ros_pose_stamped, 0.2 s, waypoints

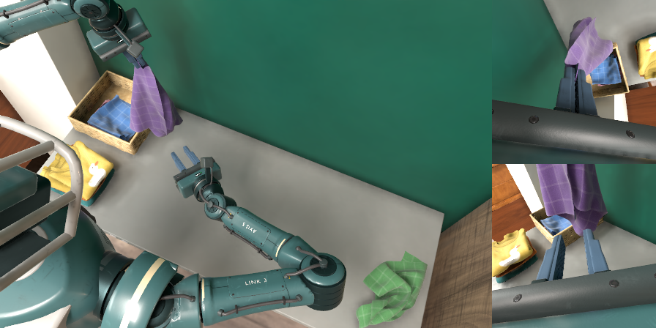R 430 -69 980, 55 81 -22, 83 -56 0, 25. L 490 43 1223, 25 -10 -96, -74 63 -25, 2. Base. Camera -15 -396 1911, 46 15 -88, 39 -92 5
right_pose: {position: {x: 0.4302, y: -0.0688, z: 0.9803}, orientation: {x: -0.690, y: -0.366, z: -0.552, w: 0.293}}
right_gripper: {position: 0.0252}
left_pose: {position: {x: 0.4897, y: 0.0434, z: 1.2230}, orientation: {x: -0.421, y: 0.897, z: -0.098, w: 0.092}}
left_gripper: {position: 0.0018}
base: {forward: 0.0000, left: 0.0000, turn_left: 0.000}

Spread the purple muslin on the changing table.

right_pose: {position: {x: 0.4441, y: -0.0451, z: 0.9777}, orientation: {x: -0.691, y: -0.359, z: -0.557, w: 0.288}}
left_pose: {position: {x: 0.4895, y: 0.0432, z: 1.2228}, orientation: {x: -0.421, y: 0.897, z: -0.098, w: 0.092}}
left_gripper: {position: 0.0000}
